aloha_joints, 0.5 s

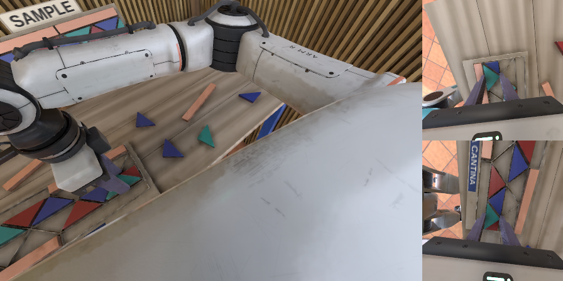R joints 86 -2 -84 95 86 -97 0, 342 87 891, 0 0 -100, 99 11 -1, 40. L joints 116 91 -112 130 -88 93 136, 309 376 891, 0 0 -100, 99 11 0, 40. Torso joints 312. Base. Camera 128 -35 1265, 44 -27 -86, -52 -86 0
[2.018, 1.582, -1.962, 2.271, -1.535, 1.620, 2.374, 0.32, 1.494, -0.033, -1.458, 1.663, 1.509, -1.693, 0.006, 0.32, 0.312, 0.000, 0.000, 0.000]

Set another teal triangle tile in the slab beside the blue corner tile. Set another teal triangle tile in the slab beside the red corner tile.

[2.007, 1.582, -1.967, 2.271, -1.545, 1.607, 2.373, 0.43, 1.488, -0.034, -1.465, 1.661, 1.502, -1.688, 0.013, 0.43, 0.312, 0.000, 0.000, 0.000]
